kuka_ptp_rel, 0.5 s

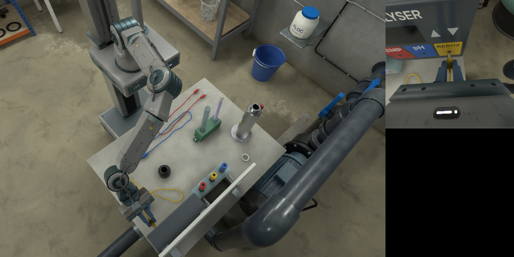R joints 9 74 -61 75 -66 -64 -96, 694 -400 906, 69 0 -72, 0 -100 0, 12. Torso joints 553. Base. Camera 834 -416 1867, -29 36 -88, 68 73 7

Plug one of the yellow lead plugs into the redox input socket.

PTP_REL {A1 1.06, A2 1.61, A3 0.28, A4 -5.64, A5 -1.00, A6 1.84, A7 3.98}
GRIP(0.0)
